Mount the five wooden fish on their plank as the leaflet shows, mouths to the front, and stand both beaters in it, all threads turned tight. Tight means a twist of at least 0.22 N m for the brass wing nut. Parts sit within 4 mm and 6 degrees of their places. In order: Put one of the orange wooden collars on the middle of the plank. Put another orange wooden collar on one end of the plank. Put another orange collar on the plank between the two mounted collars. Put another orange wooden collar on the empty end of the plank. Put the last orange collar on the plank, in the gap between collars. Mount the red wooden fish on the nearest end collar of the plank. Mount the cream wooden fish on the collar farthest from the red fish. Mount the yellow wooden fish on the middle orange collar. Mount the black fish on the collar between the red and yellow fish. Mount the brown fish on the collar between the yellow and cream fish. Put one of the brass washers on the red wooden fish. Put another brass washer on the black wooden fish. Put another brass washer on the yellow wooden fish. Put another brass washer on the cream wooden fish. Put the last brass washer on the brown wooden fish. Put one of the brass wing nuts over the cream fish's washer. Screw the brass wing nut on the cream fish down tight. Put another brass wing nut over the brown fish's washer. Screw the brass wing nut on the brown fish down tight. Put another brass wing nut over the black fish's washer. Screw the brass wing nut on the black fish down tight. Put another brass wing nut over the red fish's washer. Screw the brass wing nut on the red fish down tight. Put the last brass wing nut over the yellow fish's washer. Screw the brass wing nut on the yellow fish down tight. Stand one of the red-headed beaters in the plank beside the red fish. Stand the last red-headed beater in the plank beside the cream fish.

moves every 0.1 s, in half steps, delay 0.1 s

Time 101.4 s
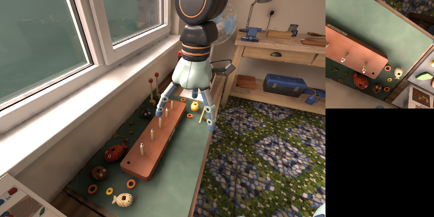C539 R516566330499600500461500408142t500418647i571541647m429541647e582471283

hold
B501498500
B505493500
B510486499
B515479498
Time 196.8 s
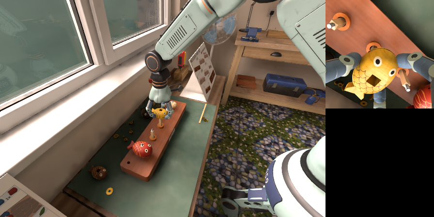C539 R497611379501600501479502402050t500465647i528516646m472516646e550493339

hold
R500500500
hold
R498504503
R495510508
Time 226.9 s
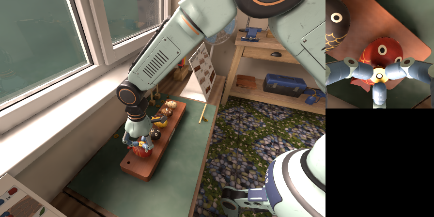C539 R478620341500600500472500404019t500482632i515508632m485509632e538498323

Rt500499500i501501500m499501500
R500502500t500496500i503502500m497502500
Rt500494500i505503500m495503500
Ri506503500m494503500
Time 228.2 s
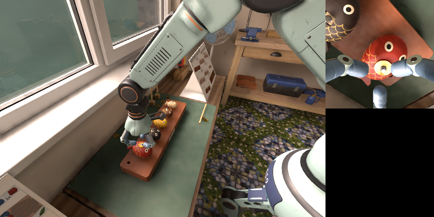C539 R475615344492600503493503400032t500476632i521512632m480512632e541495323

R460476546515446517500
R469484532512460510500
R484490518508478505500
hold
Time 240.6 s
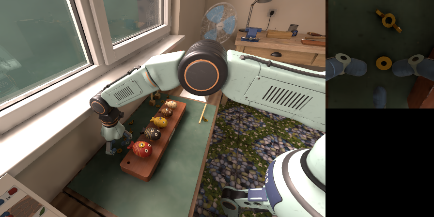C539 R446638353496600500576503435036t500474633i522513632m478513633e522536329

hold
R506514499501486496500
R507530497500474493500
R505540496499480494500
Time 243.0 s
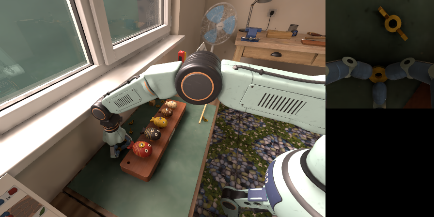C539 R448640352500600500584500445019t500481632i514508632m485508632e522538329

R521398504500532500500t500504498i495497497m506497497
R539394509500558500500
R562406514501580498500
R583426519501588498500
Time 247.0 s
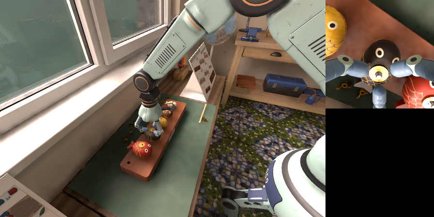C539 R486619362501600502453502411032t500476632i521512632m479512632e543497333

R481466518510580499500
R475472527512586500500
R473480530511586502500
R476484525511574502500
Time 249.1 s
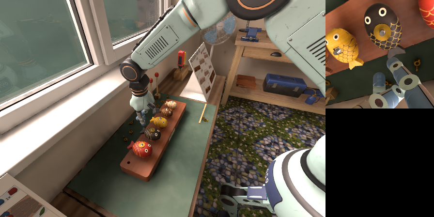C539 R479611370504599511402506482030t500534630i513512656m484508655e541499333

B500485500
B500481501
B500477501
B500473500
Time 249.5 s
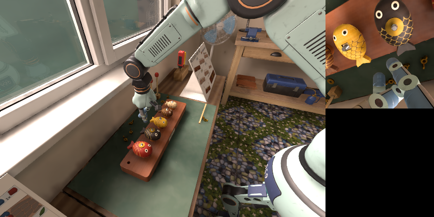C539 R482611376504599511402506482030t500534630i513512656m484508655e544499340

B500470500
B500467501
B500465501
B500465501
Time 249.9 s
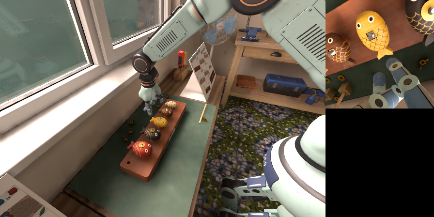C539 R487611388504599511402506481030t500534630i513512656m484508655e550499353

B500464501
B500464501
B500464500
B500465500
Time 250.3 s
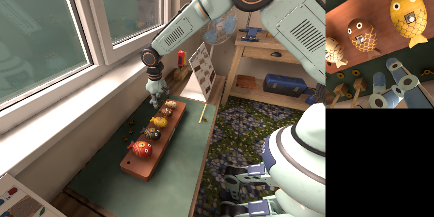C539 R494611403504599511402506481030t500534630i513512656m484508655e556499368

B500467501
B500470501
B500473500
B500477500
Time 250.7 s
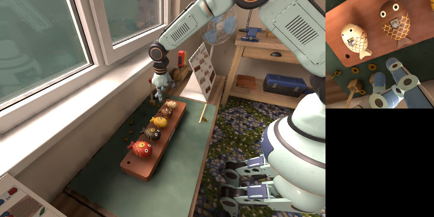C539 R499611416504599511402506481030t500534630i513512656m484508655e562499380

B500482501
B500486501
B500490500
B500495500
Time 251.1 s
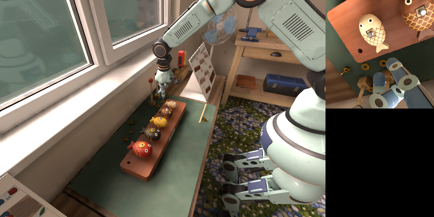C539 R502611422504599511402506481030t500534630i513512656m484508655e564499386

hold
hold
hold
hold
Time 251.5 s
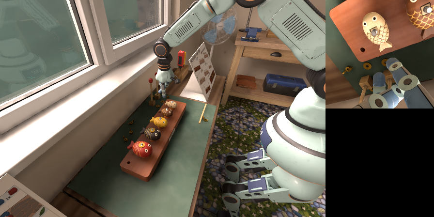C539 R502611423504599511402506481030t500534630i513512656m484508655e564499386

R499498502500502500500
R496488502502516501500
R491484506505532503500
R479502517509552504500
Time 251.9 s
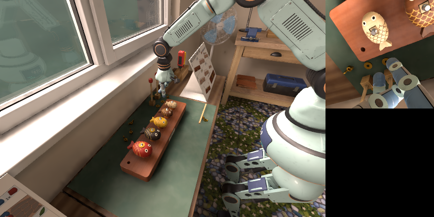C539 R502609423504599511401505489030t500534630i513512656m484508655e564499386

R469528528511568505500
R466548533513580509500
R472560532515586510500
R482568524516586513500
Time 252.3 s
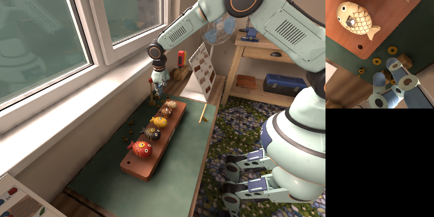C539 R495616429507598517409500542030t500534630i513512656m484508655e557511389

R488570518517586514500
R494560513516572513500
R500546507512554511500
R501526503507530507500
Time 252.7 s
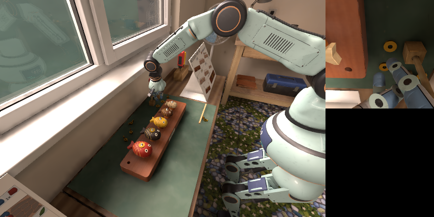C539 R493630433510597522448486584030t500534630i513512656m484508655e553522390

R500508500503510502500
hold
R500500500
R500502500
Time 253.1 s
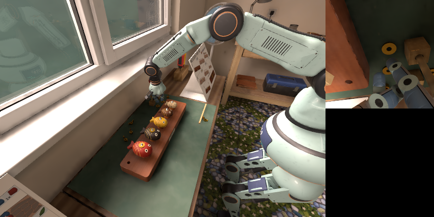C539 R493632434511597524456483588030t500534630i513512656m484508655e552522390

R503512499
R504522501
R504526501
R503526502
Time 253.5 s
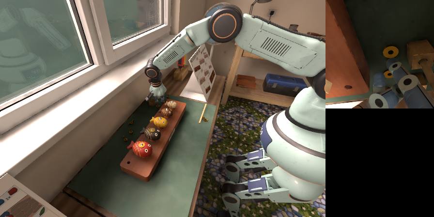C539 R494636434511597524456483588030t500534630i513512656m484508655e552525391

R502522504
R501516503
R500510500
R500506500i502501500
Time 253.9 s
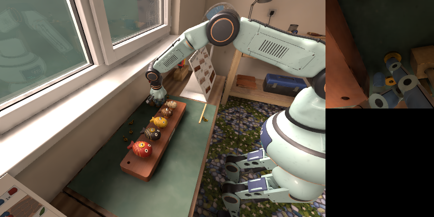C539 R494640434510597524456483588030t500534630i512512655m484508655e551527391

R502506501i502501500
hold
Ri502500500
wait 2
R497504493i501499500
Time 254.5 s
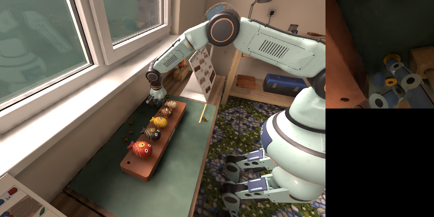C539 R494640434510597524456483588030t500534630i511512655m484508655e551527391

R493504486
R489504481
R486502478i502498501
R484502477
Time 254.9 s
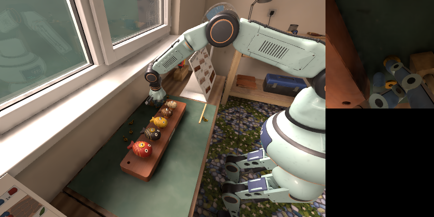C539 R492640431511597524456483588029t500534630i510513654m484508655e550528389

R484502477i503498501
R486502478i506499502
R484502477i508500502
R486502478
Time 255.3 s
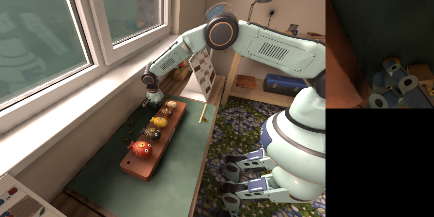C539 R489640426511597524456483588028t500534630i509512655m484508655e548529387

R489502483i507499501
R494504491i508499501
R498504496
Ri508498501
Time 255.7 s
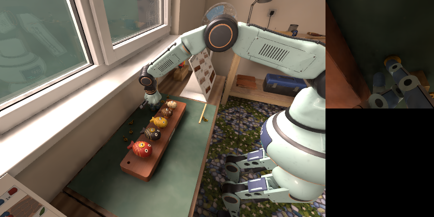C539 R487640423510597524456483588029t500534630i511513655m484508655e548530385

hold
Ri508498502
R500494500494508501500i507498501
R497468501486524510500i508498502
R495446504477536516500i504499500
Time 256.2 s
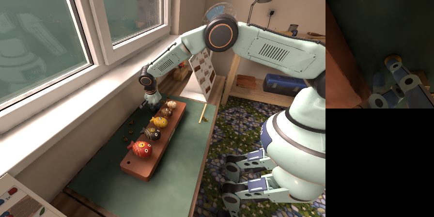C539 R487639423510597520461485591031t500534630i516511656m484508655e549528387

R493438510473542518500i497501500
R492448512477536513500i494501499
R494472508486520507500
R496492502496506502500i497501499
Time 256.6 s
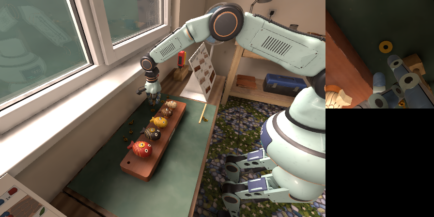C539 R485627424502600502487498599031t500534630i515512656m484508655e553522392

hold
hold
hold
hold
Rt500490508i506503501m494504501
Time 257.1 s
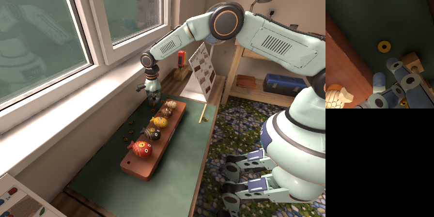C539 R485627424502600502488498599030t500534630i513513655m484508655e553522392

Rt500463522i524512502m483510502
Rt500431526i544521497m464522499
Rt500408513i550524491m456526493
Rt500418497m459524490
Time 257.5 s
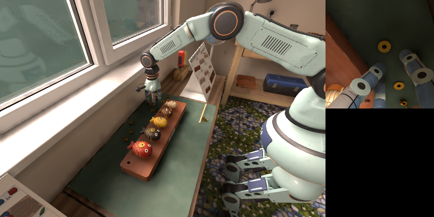C539 R485627424502600502488498599075t500471657i548529655m456525656e553522392

Rt500449490
Ri510506495m486508494
Rt500492497i505503498
Rt500500499i500500499m501500499
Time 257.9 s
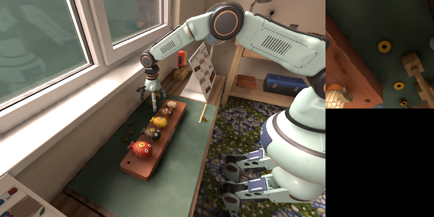C539 R485627424502600502488498599142t500420647i570540647m430540647e553522392

Rt500513499i491494499m510495499
R500498500t500512500i490494500
Rt500511499i491495499m509495499
R502496501t500506500i490495500m509494500
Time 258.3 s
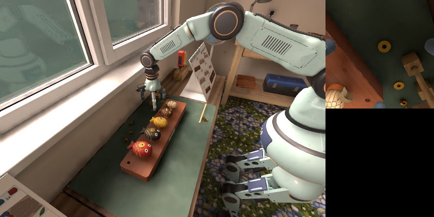C539 R485626424502600502488498599123t500431647i560535647m440535647e553522391

R500494500t500505500i490494500m510494500
R500494500t500504500i490494500m511494500
R500494500t500505500i490494500m510494500
R500494500t500507499i490494500m510494500
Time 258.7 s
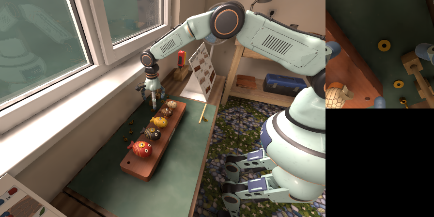C539 R485625425502600502488498599101t500438647i549528647m451528647e553521391

R500494500t500508500i490494500m510494500
R500496500t500509499i490494496m510494496
R499498502t500509500i490494492m510494492
Rt500509500i489494488m511494488
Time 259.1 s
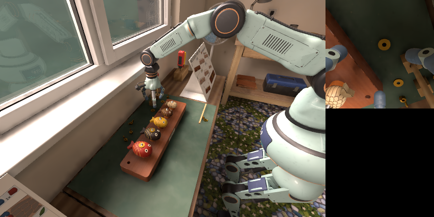C539 R485624425502600502488498599074t500448646i536521643m464521643e554521391

R499504502t500510498i489494489m511494489
R499506502t500512493i490494493m510494493
R499506502t500512490i497498497m504498497
R499508502t500512488i496498499m504498499
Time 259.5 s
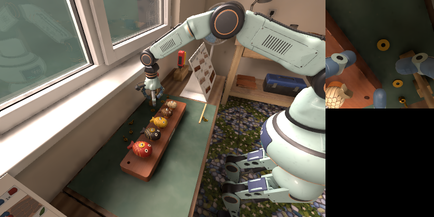C539 R485625425502600502488498599047t500462641i524514633m475514633e553522392

R497508501t500511492
R497508501499502502500t500508496i498499500
R499510502t500498504i497498499m503498499
R501512503t500493504i500499500m500499500
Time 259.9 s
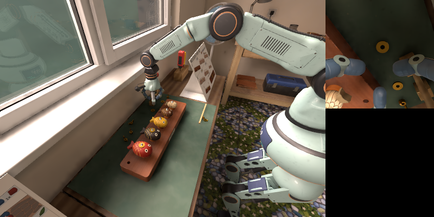C539 R484627425501600501489499599037t500472634i522513632m478513632e553523392

R498512503t500499499
R498512503t500504496
R499514502500502500500i500501500
R499516502t500504498
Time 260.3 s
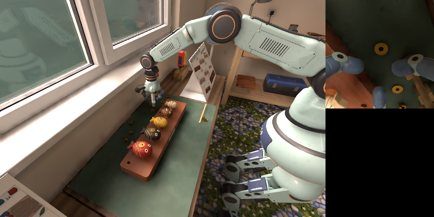C539 R484630426501600501490499599037t500471633i522512632m478512632e552525393

R499516502499502502500m500501500
R499514502t500502500
R499514502
R499514502
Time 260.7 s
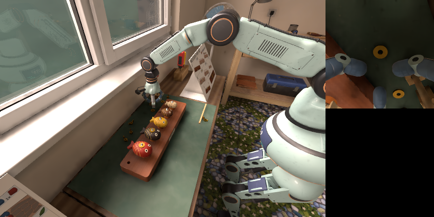C539 R484633426500600501491499600036t500474632i522513632m478513632e552528393

R499514502497502501500
R499512502
R499510502
R499508502
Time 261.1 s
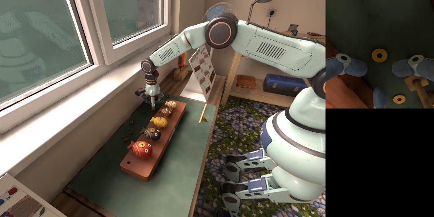C539 R483636427500600500492500600036t500474632i522513632m478513632e551530394

R500508500
R500508500
R500508500
hold
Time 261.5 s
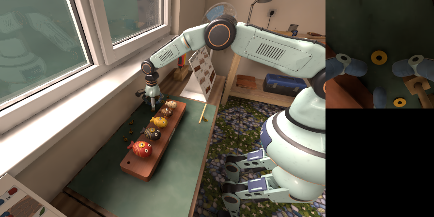C539 R483638427500600500492500600036t500474632i522513632m478513632e551531394

R500504500
hold
R500502500
hold
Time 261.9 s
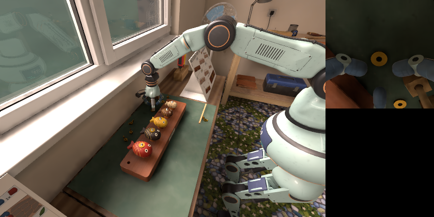C539 R483638427500600500492500600036t500474632i522513632m478513632e551532394

hold
R496514495
R491530492
R493538493502500501500
R497536498
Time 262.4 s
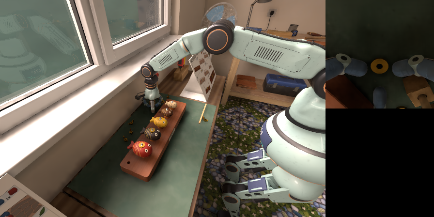C539 R482644425500600500492500600036t500474632i522513632m478513632e550536394

R501522498
R500508500
R500502500
Rt500504500i496497500m504498500
hold
